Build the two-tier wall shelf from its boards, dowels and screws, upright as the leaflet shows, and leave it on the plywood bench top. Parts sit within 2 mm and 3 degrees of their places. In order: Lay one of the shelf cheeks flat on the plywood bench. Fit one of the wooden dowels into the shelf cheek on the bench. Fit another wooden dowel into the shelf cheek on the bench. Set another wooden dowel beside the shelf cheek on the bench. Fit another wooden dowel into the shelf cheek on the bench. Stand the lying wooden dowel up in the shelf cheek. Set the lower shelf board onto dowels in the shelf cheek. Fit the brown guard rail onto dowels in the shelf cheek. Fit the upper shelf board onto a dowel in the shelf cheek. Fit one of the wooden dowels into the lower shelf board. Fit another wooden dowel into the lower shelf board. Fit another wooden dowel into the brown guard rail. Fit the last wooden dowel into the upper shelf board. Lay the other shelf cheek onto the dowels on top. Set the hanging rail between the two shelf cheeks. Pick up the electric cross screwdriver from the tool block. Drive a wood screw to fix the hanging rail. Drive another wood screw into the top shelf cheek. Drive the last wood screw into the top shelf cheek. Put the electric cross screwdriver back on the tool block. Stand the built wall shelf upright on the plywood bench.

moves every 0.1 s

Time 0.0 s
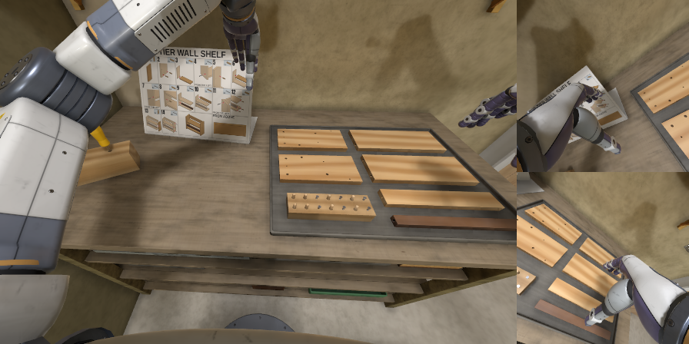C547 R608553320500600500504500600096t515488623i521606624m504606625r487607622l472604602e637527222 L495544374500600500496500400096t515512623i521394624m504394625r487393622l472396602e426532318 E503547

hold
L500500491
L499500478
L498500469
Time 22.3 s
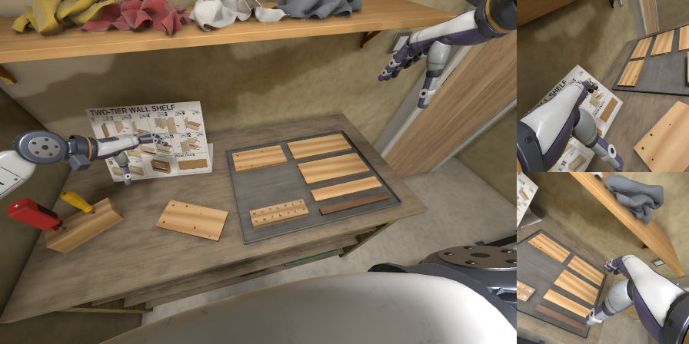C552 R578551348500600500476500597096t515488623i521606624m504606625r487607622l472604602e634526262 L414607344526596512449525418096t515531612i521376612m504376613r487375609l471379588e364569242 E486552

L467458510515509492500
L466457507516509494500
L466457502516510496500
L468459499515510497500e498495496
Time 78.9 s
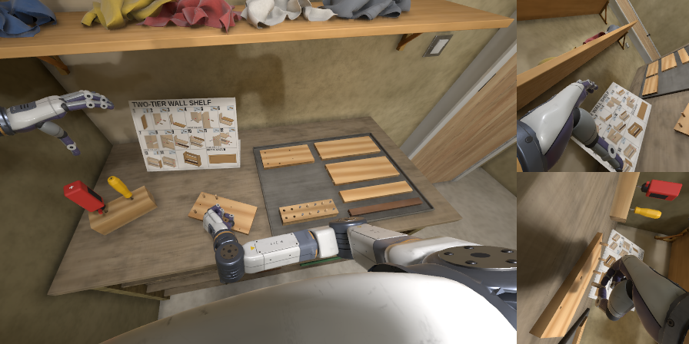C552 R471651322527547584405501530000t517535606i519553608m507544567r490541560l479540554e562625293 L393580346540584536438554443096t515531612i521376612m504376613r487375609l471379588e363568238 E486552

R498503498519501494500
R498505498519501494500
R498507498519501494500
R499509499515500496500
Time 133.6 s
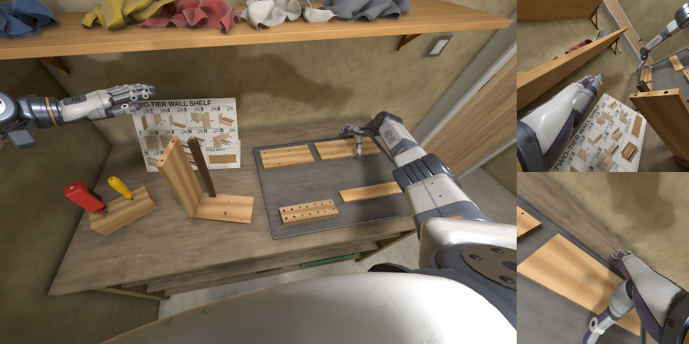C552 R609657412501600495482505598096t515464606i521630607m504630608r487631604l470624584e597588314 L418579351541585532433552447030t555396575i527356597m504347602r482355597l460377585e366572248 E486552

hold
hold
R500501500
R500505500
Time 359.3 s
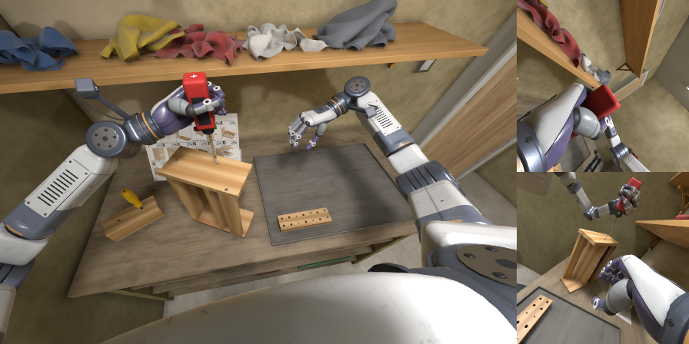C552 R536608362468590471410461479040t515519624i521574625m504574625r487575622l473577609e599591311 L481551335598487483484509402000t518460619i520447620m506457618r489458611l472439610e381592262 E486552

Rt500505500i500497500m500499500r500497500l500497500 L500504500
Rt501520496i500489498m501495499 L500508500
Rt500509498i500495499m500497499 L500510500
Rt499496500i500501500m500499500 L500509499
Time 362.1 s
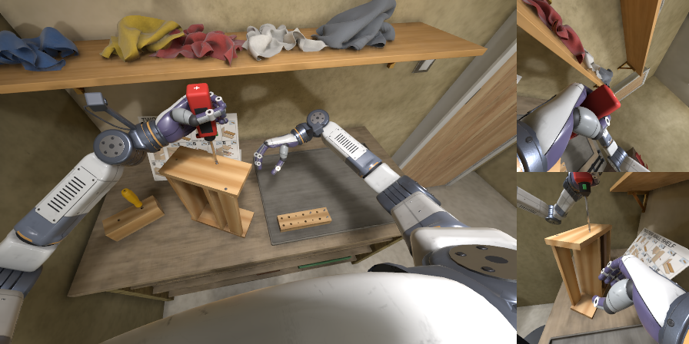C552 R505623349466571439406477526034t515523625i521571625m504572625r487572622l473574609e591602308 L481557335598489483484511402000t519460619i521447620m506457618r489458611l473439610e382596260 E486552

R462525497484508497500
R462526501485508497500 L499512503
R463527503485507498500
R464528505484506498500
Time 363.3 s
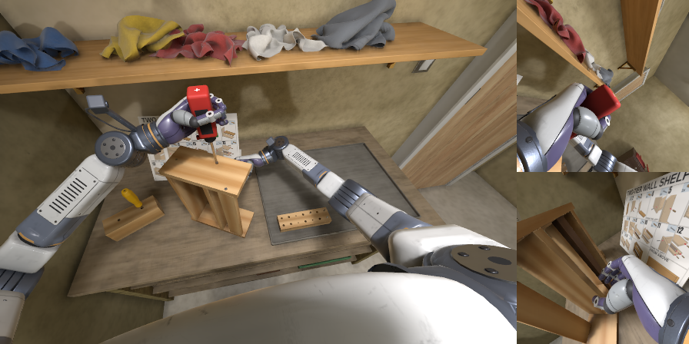C552 R477643350456542420412500548034t515523625i521571625m504572625r487572622l473574609e563611312 L481558335598489483484511402000t519460619i521447620m506457618r489458611l473439610e382597260 E486552

L499513503
hold
hold
L499513502
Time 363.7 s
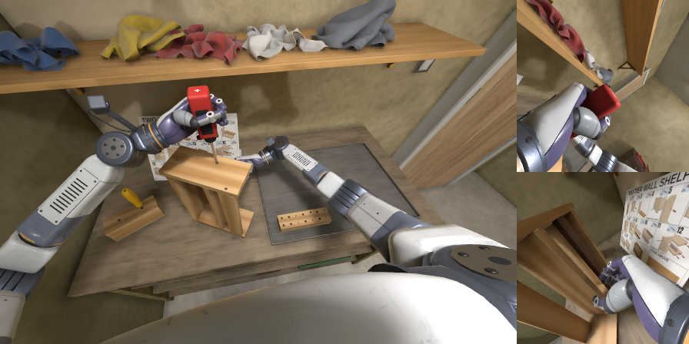C552 R477643351456542420412500548034t515523625i521571625m504572625r487572622l473574609e563611312 L481558335598489483485511402000t519459619i521447620m506457618r489458611l473439610e382597260 E486552

R499501502
hold
L498513502
hold
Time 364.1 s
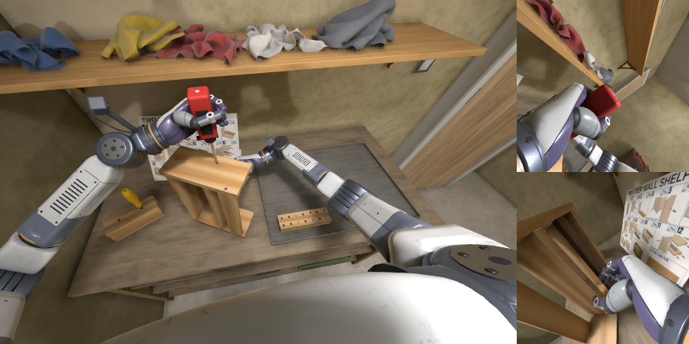C552 R477643351456542420412500548034t515523625i521571625m504572625r487572622l473574609e563611312 L481558335598489483485512402000t519459619i521447620m506457618r489458611l473439610e382597260 E486552

L499513503
L499513503
hold
hold
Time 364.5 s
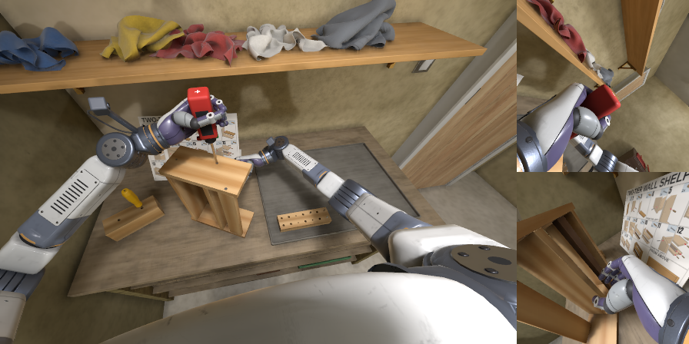C552 R477643351456542420412500548034t515523625i521571625m504572625r487572622l473574609e563611312 L481558335598489484485512402000t520459619i521447620m506457618r489458611l473439610e382598260 E486552

hold
hold
hold
hold
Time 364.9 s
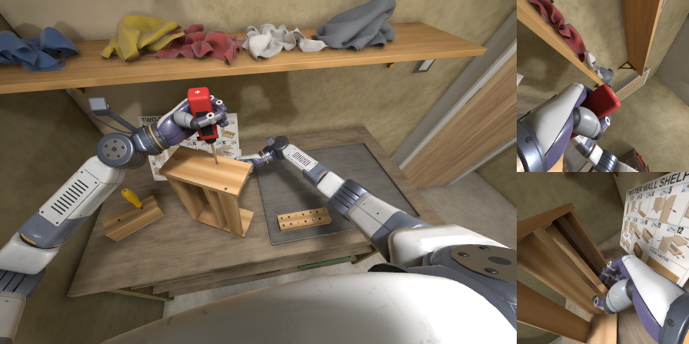C552 R477643350456542420412500548034t515523625i521571625m504572625r487572622l473574609e563611312 L481559335598489484485511402000t519459619i521447620m506457618r489458611l473439610e382598259 E486552

hold
hold
hold
hold
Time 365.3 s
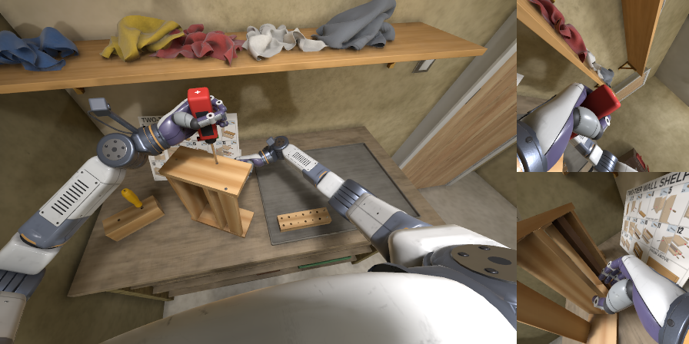C552 R477643350456542420412500548034t515523625i521571625m504572625r487572622l473574609e563611312 L481559335598489484485511402000t519459619i521447620m506457618r489458611l473439610e383598259 E486552

hold
hold
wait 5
R498501503
hold
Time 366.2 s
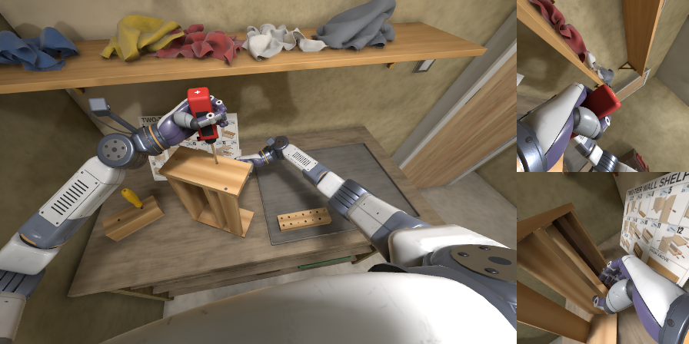C552 R477643351456542420412500548034t515523625i521571625m504572625r487572622l473574609e563610312 L481559335598489484485511402000t519459619i521447620m506457618r489458611l473439610e382598259 E486552

hold
R499502502
hold
hold
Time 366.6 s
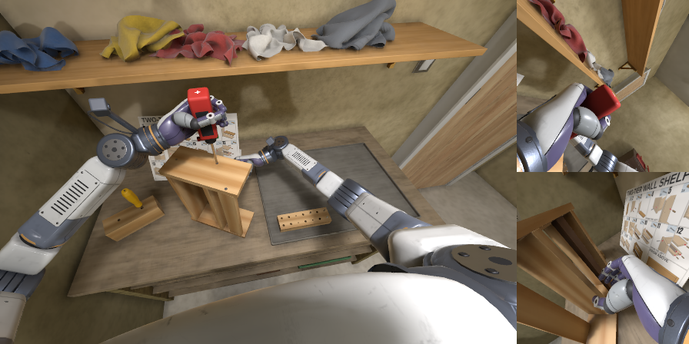C552 R477643351456542420412500548034t515523625i521571625m504572625r487572622l473574609e562610312 L481559335598489484485511402000t519459619i521447620m506457618r489458611l473439610e382598259 E486552

R499501502
hold
L499505502
L499494502e497494503
L493480503498501499500e492485505
L484466505501498499500e487476505
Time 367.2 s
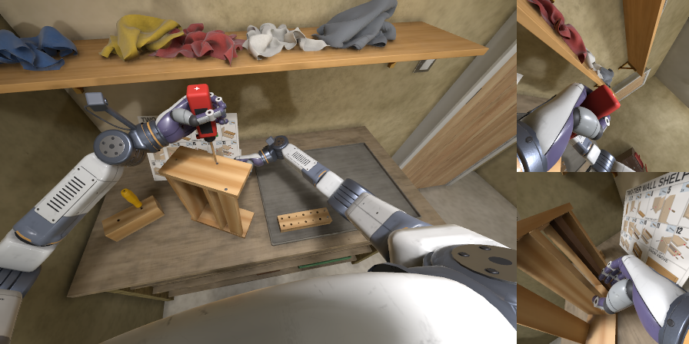C552 R477643351456542420412500548034t515523625i521571625m504572625r487572622l473574609e563610311 L481557335598488483484510402000t519460619i521447620m506457618r489458611l472439610e381595260 E486552

L471469507503495501500
L459486510504492502500
R499500496498500501500 L450503513504490502500
R496501493495500502500 L447511515504490502500
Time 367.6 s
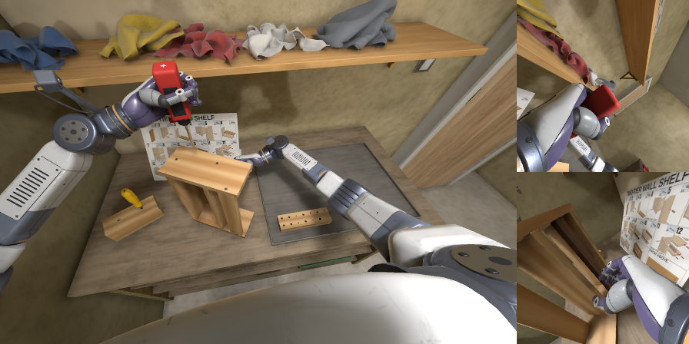C552 R477643350456541420412500548034t515523625i521571625m504572625r487572622l473574609e563610311 L465548340599490493495514401000t519460619i521447620m506457618r489458611l472439610e376591255 E486552

R493502487492500504500 L448514515503490501500
R491503480489500506500e496509491 L449515514502489501500
R490503475486500508500 L451517512501488501500
R490503475486500508500 L451518510500488500500
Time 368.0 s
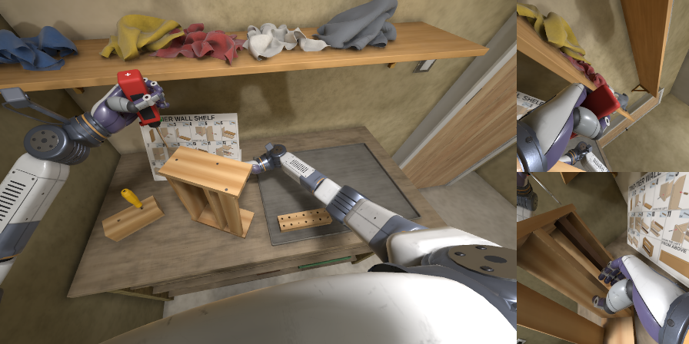C552 R473644343454525415412500548034t515523625i521571625m504572625r487572622l473574609e562614307 L444555346599492509510517402000t518460619i520447620m506457618r489458611l472439610e376596246 E486552

R490503477487500507500 L451521511499488500500e498507480
R491502481489500506500 L451521511499488500500e498505482
R492502484491500505500 L452522510498488499500e500506484
R493502485491500505500 L452523509498487499500e501507485
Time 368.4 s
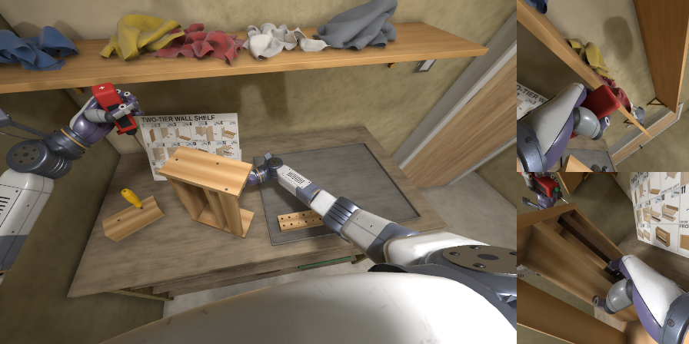C552 R470644334452507413412500548034t515523625i521571625m504572625r487572622l473574609e559619301 L423564351596491526527515405000t518460619i520447620m506457618r489458611l472439610e376599238 E486552

R495501488493500504500 L453523508498487499500e502507487
L454523508498487499500e503507489
L454525507498487499500e504508490
L453525507498486499500e505509492
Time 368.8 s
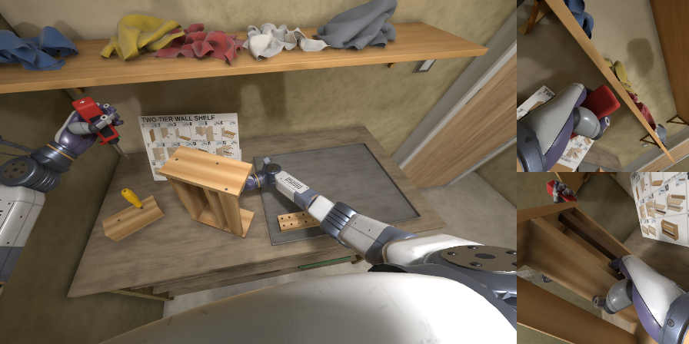C552 R468644331452499412412500548034t515523625i521571625m504572625r487572622l473574609e558621299 L403574355589490544545512411000t518460619i520447620m506457618r489458611l472439610e377602233 E486552

L458523505498487499500e505508494
L468517503499490499500e505506497
L480510502499494499500e503503499
L492504501e500501500
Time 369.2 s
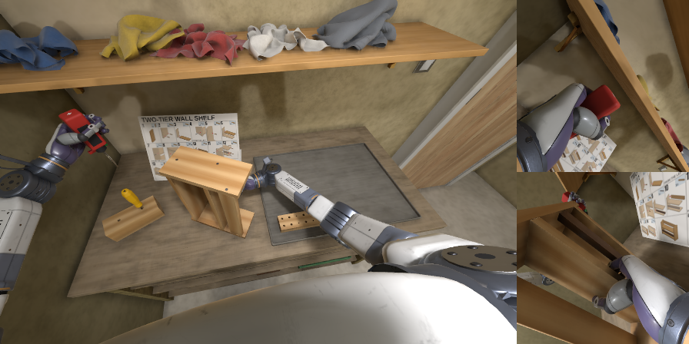C552 R468644331452500412412500548034t515523625i521571625m504572625r487572622l473574609e558621299 L388582358582489556557510419000t518460619i520447620m506457618r489458611l472439610e380605232 E486552

Le499499500
hold
hold
hold
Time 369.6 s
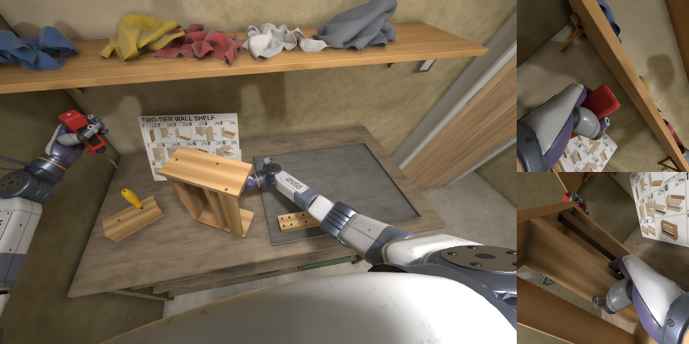C552 R468644331452500412412500548034t515523625i521571625m504572625r487572622l473574609e558621299 L387582358582489557558509419000t518460619i520447620m506457618r489458611l472439610e379605232 E486552

hold
R500499499
R501499497
hold
hold
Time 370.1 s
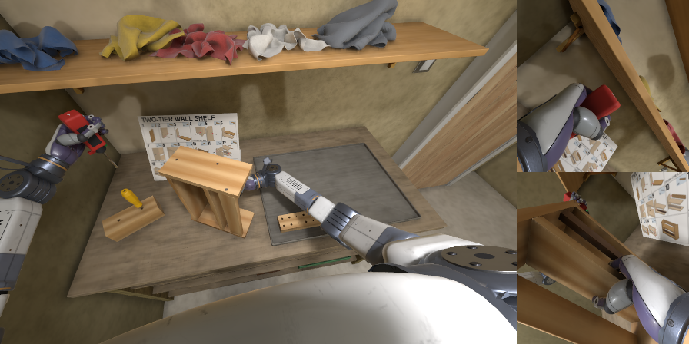C552 R468644331452500412412500548034t515523625i521571625m504572625r487572622l473574609e559621299 L388582358582489557558509419000t518460619i520447620m506457618r489458611l472439610e379605232 E486552

hold
hold
Rt500506500i500496500m500496500r500495500l500495500
hold
Rt500506500i500496500m500496500r500495500l500495500
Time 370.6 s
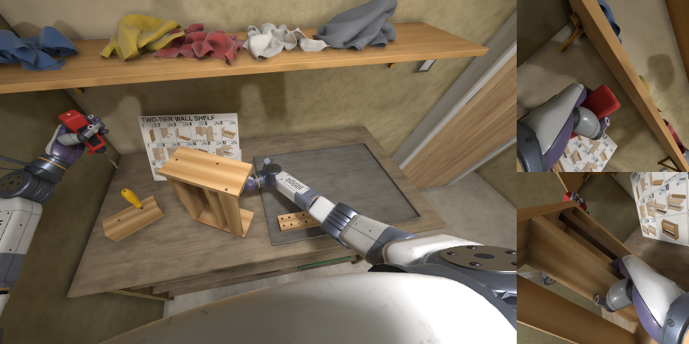C552 R469644331452500412412500548025t515528625i521567625m504568625r487568622l473570609e559621299 L388582358582489557558509419000t518460619i520447620m506457618r489458611l472439610e379605232 E486552

Rt500505500i500496500m500496500r500495500l500495500
Rt500504500i500496500m500496500r500495500l500495500
Rt500504500i500496500m500496500r500495500l500495500
Rt500500499i500496500m500496500r500495500l500495500
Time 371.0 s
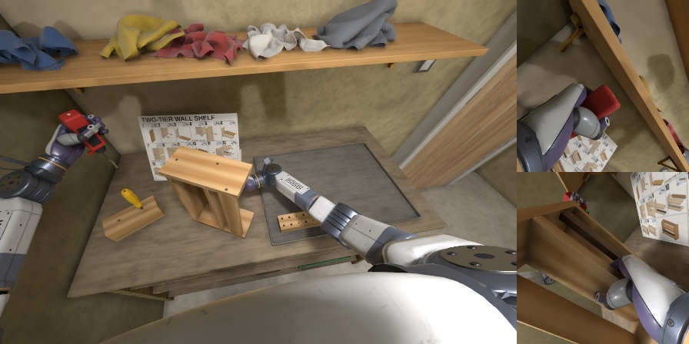C552 R469644331452500412412500548017t515531625i521563625m504563625r487562622l473564609e559621299 L388582358582489557558509419000t518460619i520447620m506457618r489458611l472439610e379605232 E486552

Ri500496500m500496500r500495500l500495500
Ri500496500m500496500r500495500
Rt500499500i500496500m500496500r501500500l500501500
Ri500495500m500496500l500501500
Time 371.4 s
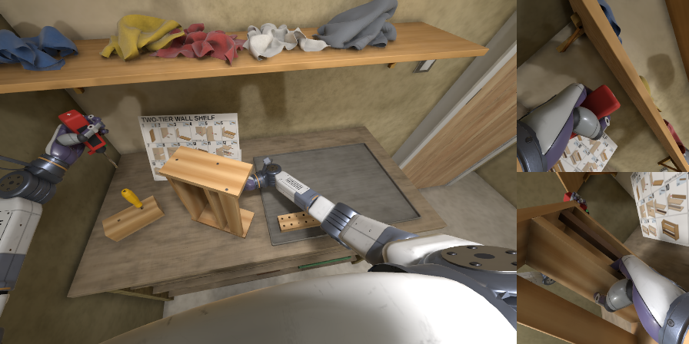C552 R469644331452500412412500548015t515529624i521559626m504559625r488560622l472562610e559621299 L388582358582489557558509419000t518460619i520447620m506457618r489458611l472439610e380605232 E486552

Ri499500500m500498500r500501499
Rt502522493i499489496m500495498r500496499l500498499
Rt505542479i499477489m501489494r500494498l500497499
Rt509553464i499469482m501483491r501492497l500496499
Rm501483491r501491496
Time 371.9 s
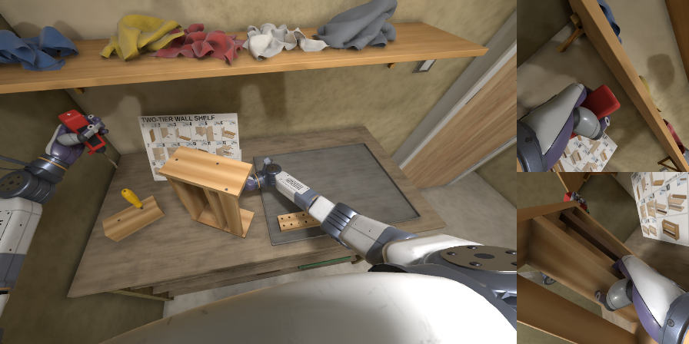C552 R468644331452500412412500548010t515533623i518558625m504558625r487559622l472561609e558621299 L388582358582489557558509419000t518460619i520447620m506457618r489458611l472439610e379605232 E486552

Rt509551464i501467481m501482490
Rl501496499
hold
Ri498468482r501492497
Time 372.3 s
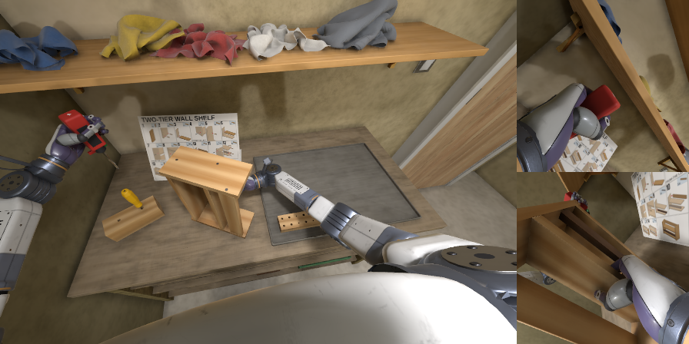C552 R469644331452500412412500548009t516533623i521557625m509558625r488559621l473560609e558621299 L388582358582489557558509419000t518460619i520447620m506457618r489458611l472439610e380605232 E486552

R501493500
R501482500
R501465500
R501450498502502501500
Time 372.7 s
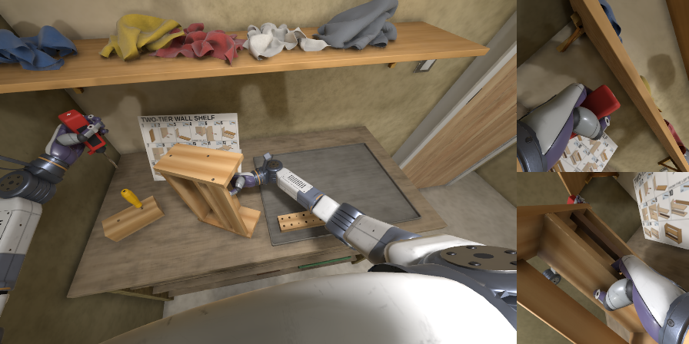C552 R469636330452500412412501548009t519534623i521558626m509557624r488553620l473557608e562621298 L388582358582489557558509419000t518460619i520447620m506457618r489458611l472439610e380605231 E486552

R502451495505505503500
R503467492509510504500i498465480m496484492r500498500e526504487
R504485490512513505500t499550465i498465479m497488494e525508479
R504492489513514506500t495548466i499466481r500499500l500501501e520510474
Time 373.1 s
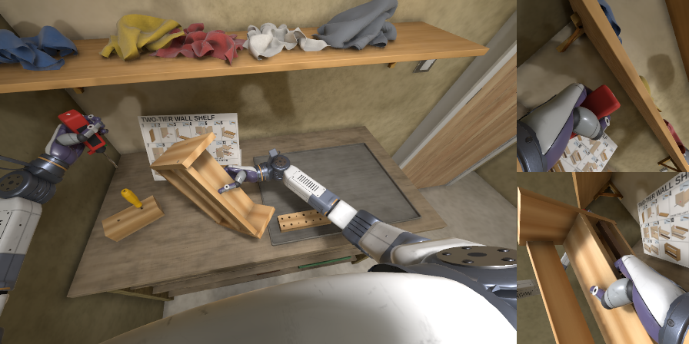C552 R469625328440509421420491560004t528536622i520559626m507552623r488550619l474556608e572622294 L388582358582489557558509419000t518460619i520447620m506457618r489458611l472439610e379605231 E486552

R504494490513514507500t494548465i499466480m497490495r500498500e516511472
R504496490514513505500i499463478m498491496l501499500
R504496491515513504500t493547466m499493497l501498499
R504495491515513503500t492547466i499462477m500495497r500498499
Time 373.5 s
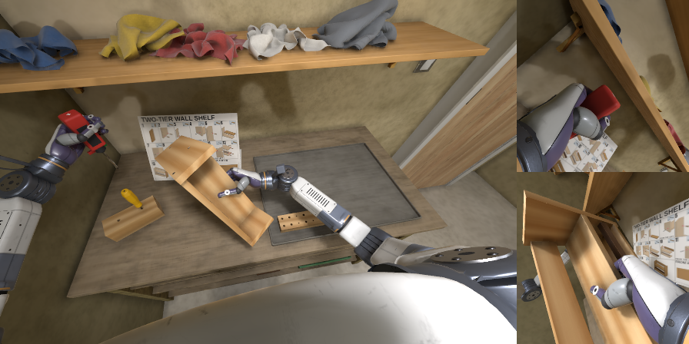C552 R470625325425519437434474570003t528537622i519560626m505550622r488548619l475555608e579626283 L388582358582489557558509419000t518460619i520447620m506457618r489458611l472439610e380605231 E486552

R504496492515513503500
R503496492515512502500t492547466m500495498l498501501
R502496492515513501500
R502496492515513500500
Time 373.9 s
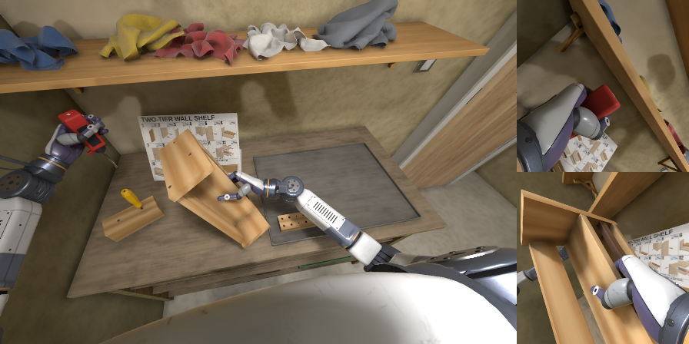C552 R471625323415530457448459575003t527537622i519560626m504550623r488547618l474555609e583628272 L388582358582489557558509419000t518460619i520447620m506457618r489458611l472439610e379605231 E486552

R503496492516512499500
R503496493516511498500t491548466l500499500
R502496494516511497500
R502496494516511497500
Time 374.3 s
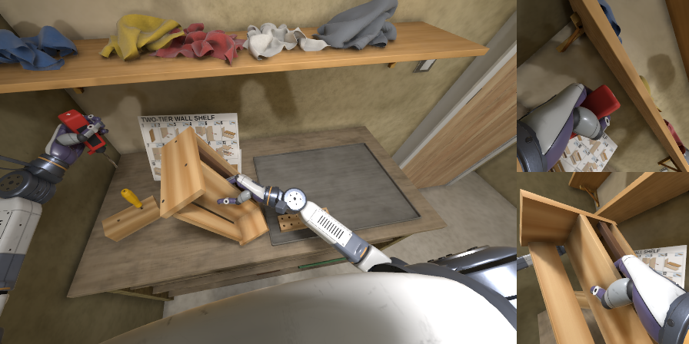C552 R471625322411540479458445572003t527536622i519560626m504550623r488547618l473554609e586629265 L388582358582489557558509419000t518460619i520447620m506457618r489458611l472439610e379605231 E486552

R502496494516511496500
R501496493516511495500
R501495493516510494500
R501494494516510494500m501496498l500499500
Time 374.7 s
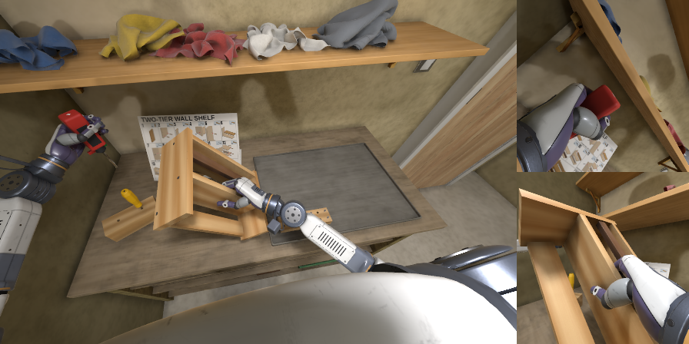C552 R472625321413550502463433565004t527536622i519560626m504550623r488547618l473554609e588629258 L388582358582489557558509419000t518460619i520447620m506457618r489458611l472439610e379605231 E486552

R501494496516509493500
R500495496516509492500
R500496497516508491500
R500496497516507490500
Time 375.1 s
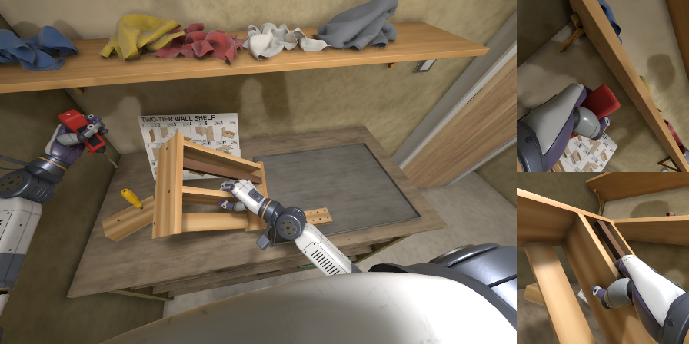C552 R472624321422557524462425554004t527536622i520560626m505551623r488547618l474553609e579633245 L388582358582489557558509419000t518460619i520447620m506457618r489458611l472439610e380605231 E486552

R501496498517505490500 L501498499
R501496500517504490500
R500496500516503489500
R500496501516501489500
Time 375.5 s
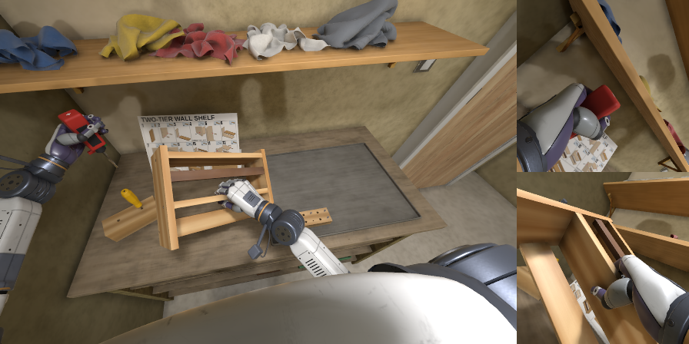C552 R472624322433562541452422540005t526536623i520560626m505552624r488547618l474553609e574634239 L388582358582489557558509419000t518460619i520447620m506457618r489458611l472439610e379605231 E486552

R500497501517499490500
R500497502518498491500
R500497503517496491500
R501497504517495491500
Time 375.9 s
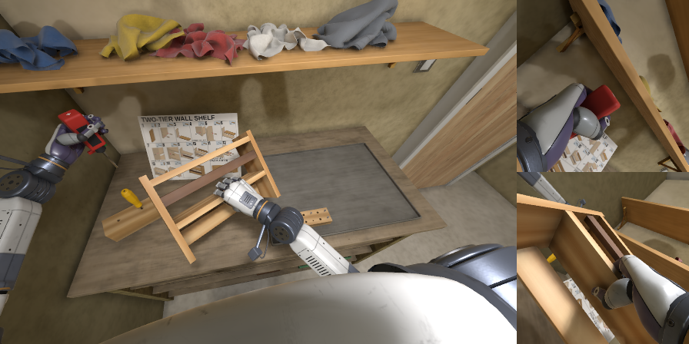C552 R472624324440560553439423519006t524536623i521560626m505555625r488550619l474553609e578633245 L388582358582489557558509419000t518460619i520447620m506457618r489458611l472439610e379605231 E486552

R501498504517493492500i497464478m500491495r501497499l500499500
R500498504517492493500
R501498505517492494500i497465479r501493497
R501498505516492495500
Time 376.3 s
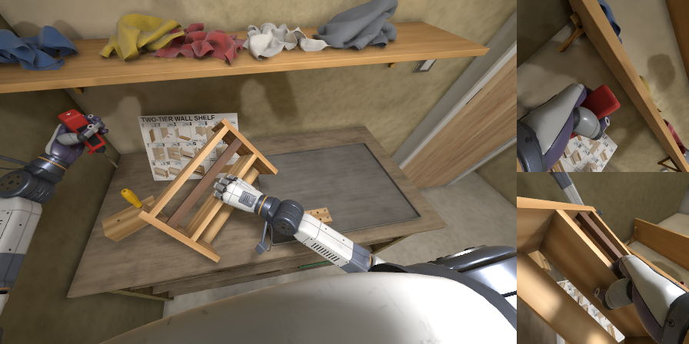C552 R471625327440553560430429494008t521535623i522559626m504556625r488553621l473553609e588629261 L388582358582489557558509419000t518460619i520447620m506457618r489458611l472439610e379605231 E486552

R501497504516492495500t496549465i496466480m501489494r501490495l499499500
R501497504517492495500
R501498505517492496500
R501499505517492496500
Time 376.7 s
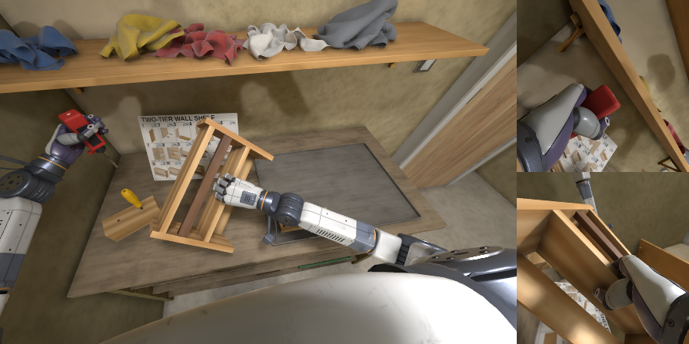C552 R471625330437543564427439470008t520534623i522558626m505556625r488553621l472553609e596620278 L388582358582489557558509419000t518460619i520447620m506457618r489458611l472439610e379605231 E486552

R501498505517492496500t497550465i496467481m500489495r501489494l501500500
R501498505517493496500
R501498506518494496500r502488494l502499499
R501498505518495497500
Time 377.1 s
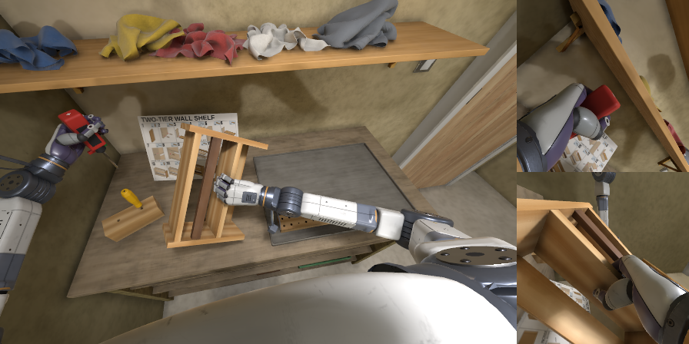C552 R471625333433531568427455449008t520534623i522558626m505557626r487554621l473555609e600611291 L388582358582489557558509419000t518460619i520447620m506457618r489458611l472439610e379605231 E486552

R500498505518495497500r502487493l502496498
R500499505518495497500
R500498506518496497500l502497499
R501499506518497497500r503486492
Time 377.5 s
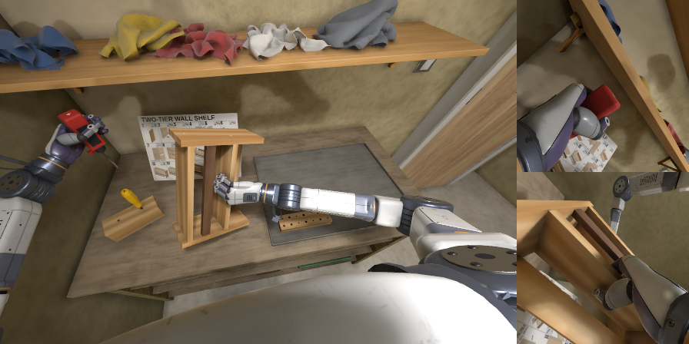C552 R471625335430517570428475435008t519534623i522558626m504556626r486554621l473554609e600606297 L388582358582489557558509419000t518460619i520447620m506457618r489458611l472439610e379605231 E486552

R500499505518498497500
R500499505518499497500
R500504504516499497500
R500513504513499498500
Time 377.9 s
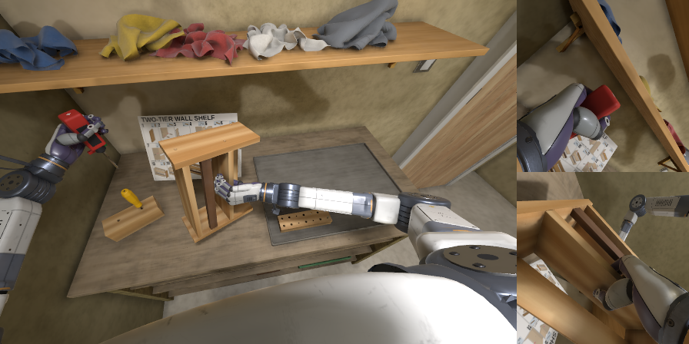C552 R471626338430503571429496430008t519534623i522558626m504557626r486554621l473554609e599605299 L388582358582489557558509419000t518460619i520447620m506457618r489458611l472439610e379605231 E486552

R500520502508499499500
R500522500503500500500r504485492l502498499e493507498
R501516499e495505498
R501507499
